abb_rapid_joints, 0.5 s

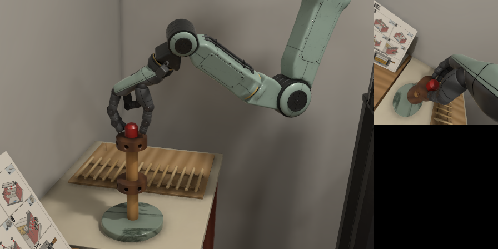R joints -30 9 116 -22 -94 30, 552 199 293, -1 -1 -100, 99 -14 -1, 40, tips 19 26 149, 30 85 150, 8 85 150, -13 50 72. Torso joints 843. Camera 246 1213 712, 15 -92 -36, -98 -17 3
MoveAbsJ [-29.6,8.9,115.6,-21.6,-94.0,29.9], vmax, fine, tool0;
g_MoveTo 40.4;
Set_thumb [18.9,25.7,148.7];
Set_index [30.5,85.1,149.8];
Set_middle [8.0,85.4,150.2];
Set_ring [-13.2,50.0,71.9];
Set_torso [842.8];

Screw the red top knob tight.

MoveAbsJ [-16.6,8.5,115.9,10.9,-89.0,-15.2], vmax, fine, tool0;
g_MoveTo 39.9;
Set_thumb [19.8,26.1,148.7];
Set_index [30.4,84.6,149.7];
Set_middle [7.9,86.0,150.2];
Set_ring [-13.2,48.8,79.3];
